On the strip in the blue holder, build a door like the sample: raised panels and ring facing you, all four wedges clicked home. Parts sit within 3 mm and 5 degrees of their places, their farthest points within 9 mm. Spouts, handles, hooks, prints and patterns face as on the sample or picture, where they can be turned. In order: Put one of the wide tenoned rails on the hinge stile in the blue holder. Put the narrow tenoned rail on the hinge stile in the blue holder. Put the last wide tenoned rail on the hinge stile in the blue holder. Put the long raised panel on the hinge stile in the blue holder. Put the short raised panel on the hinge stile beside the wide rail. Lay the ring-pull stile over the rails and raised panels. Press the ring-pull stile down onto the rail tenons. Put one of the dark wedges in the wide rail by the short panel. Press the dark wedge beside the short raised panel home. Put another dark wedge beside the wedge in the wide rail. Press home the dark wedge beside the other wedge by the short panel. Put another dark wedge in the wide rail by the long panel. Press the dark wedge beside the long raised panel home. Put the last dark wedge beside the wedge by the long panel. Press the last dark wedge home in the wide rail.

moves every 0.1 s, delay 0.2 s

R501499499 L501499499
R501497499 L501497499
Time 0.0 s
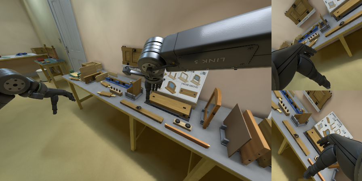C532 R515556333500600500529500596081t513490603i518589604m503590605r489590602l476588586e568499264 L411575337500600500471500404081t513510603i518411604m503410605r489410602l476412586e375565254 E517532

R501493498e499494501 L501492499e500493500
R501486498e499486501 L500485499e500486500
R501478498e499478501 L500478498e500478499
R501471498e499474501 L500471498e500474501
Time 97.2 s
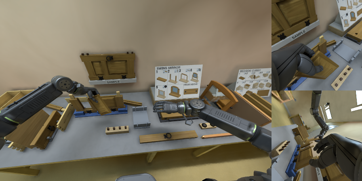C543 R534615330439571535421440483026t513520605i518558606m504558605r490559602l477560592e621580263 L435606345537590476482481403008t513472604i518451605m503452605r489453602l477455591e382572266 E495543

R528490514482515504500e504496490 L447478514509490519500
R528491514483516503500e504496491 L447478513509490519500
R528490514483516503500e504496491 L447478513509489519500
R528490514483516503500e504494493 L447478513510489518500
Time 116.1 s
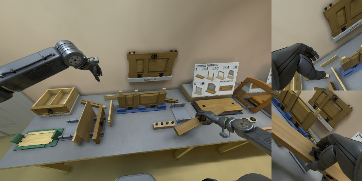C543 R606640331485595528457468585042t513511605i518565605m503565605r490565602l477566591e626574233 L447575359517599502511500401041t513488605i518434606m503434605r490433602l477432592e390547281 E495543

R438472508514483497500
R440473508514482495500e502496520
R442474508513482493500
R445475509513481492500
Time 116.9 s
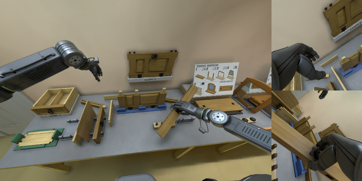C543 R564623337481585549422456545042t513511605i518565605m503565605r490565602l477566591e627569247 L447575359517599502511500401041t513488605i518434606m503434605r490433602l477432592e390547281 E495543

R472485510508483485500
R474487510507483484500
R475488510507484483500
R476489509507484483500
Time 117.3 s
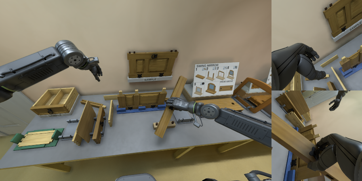C543 R554618341484583553409467524042t513511605i518565605m503565605r490565602l477566591e625573254 L447575359517599502511500401041t513488605i518434606m503434605r490433602l477432592e390547281 E495543

R476489509507484483500
R476489509507484484500
R476489509507484484500
R476489508507484484500
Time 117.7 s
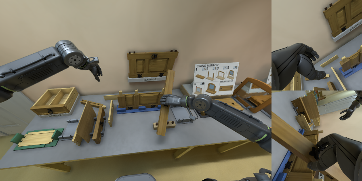C543 R546615344491581557401486504042t513511605i518565605m503565605r490565602l477566591e620582262 L447575359517599502511500401041t513488605i518434606m503434605r490433602l477432592e390547281 E495543

R480490506506486486500
R487493503
hold
hold
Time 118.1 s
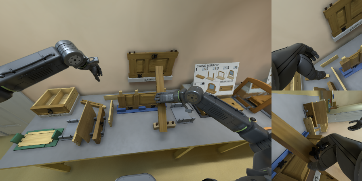C543 R540612347494578562401502487042t513511605i518565605m503565605r490565602l477566591e614586271 L447575359517599502511500401041t513488605i518434606m503434605r490433602l477432592e391547280 E495543

hold
hold
hold
hold
R492496502502495494500
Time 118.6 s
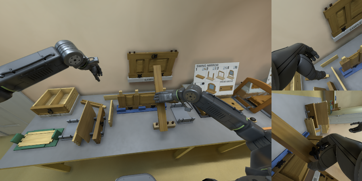C543 R539612347494578562401503487042t513511605i518565605m503565605r490565602l477566591e614587272 L447575359517599502511500401041t513488605i518434606m503434605r490433602l477432592e390547280 E495543

R484493505505489489500
R478490508506485485500
R476489509507484483500
R477489508507484483500t498523495m501494498
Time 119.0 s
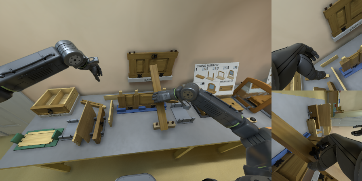C543 R535610349495576564403513477042t513511605i518565605m503565605r490565602l477566591e610588277 L447575359517599502511500401041t513488605i518434606m503434605r490433602l477432592e390547281 E495543

R477489508507484483500e477492533
R478490508507484483500e481483532
R479490508508485483500e483475532
R481491509508486483500t499525494m500493499r500496499e484471530
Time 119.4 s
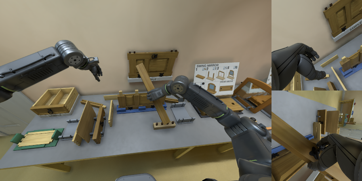C543 R527607353498572570414534462042t512511604i518565605m504565605r490566602l477566591e602586288 L447575359517599502511500401041t513488605i518434606m503434605r490433602l477432592e391547280 E495543

R482491509509487483500i499489498e485470527 L500499499
R484492509510488483500e484469525
R486492509511488482500e484468523
R489493510512490482500e485468520
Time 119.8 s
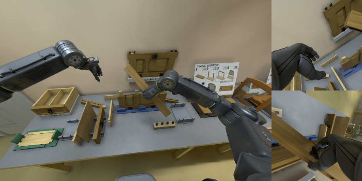C543 R521604356500564577430555454041t512511604i517565605m504565605r489566602l477567591e597576298 L447575359517599502511500401041t513488605i518434606m503434605r490433602l477432592e391546280 E495543

R491494510512491482500e484469518
R493495510513492483500t499523495r501496499e486468515
R495496511514493483500e484470514
R497496511515494483500e484475512
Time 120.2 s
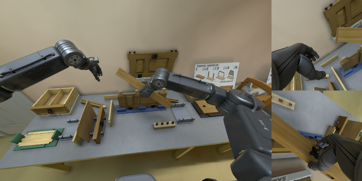C543 R518603360503554584447572455041t512512604i517565605m504565605r489566602l477567591e594568303 L447575359517599502511500401041t513488605i518434606m503434605r490433602l477432592e391546280 E495543

R498497511516494483500e485478510
R499497511516494483500t499522496i500489499r500497499e485482509
R499497511516495483500e484483509
R500497511516495483500e484485508
